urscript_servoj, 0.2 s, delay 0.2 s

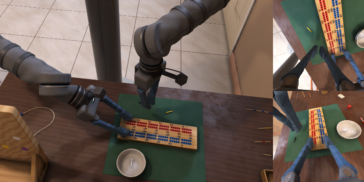R joints 60 34 -86 82 105 -33 150, 613 -17 35, 29 72 -63, 93 -37 0, 39. L joints 77 21 -94 83 -131 95 -104, 564 69 61, 3 1 -100, 66 -75 2, 6. Camera 1011 -86 715, -60 15 -78, 22 97 2
servoj([1.0422, 0.5979, -1.4951, 1.4375, 1.8278, -0.5693, 2.6188]) # right
rq_move(174) # right
servoj([1.3489, 0.3727, -1.6452, 1.4543, -2.2924, 1.6602, -1.8122]) # left
rq_move(243) # left

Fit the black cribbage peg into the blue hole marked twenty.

servoj([1.0319, 0.5887, -1.4994, 1.4199, 1.8263, -0.5698, 2.6093]) # right
rq_move(173) # right
servoj([1.2695, 0.3909, -1.6299, 1.5454, -2.3570, 1.6728, -1.4934]) # left
rq_move(239) # left
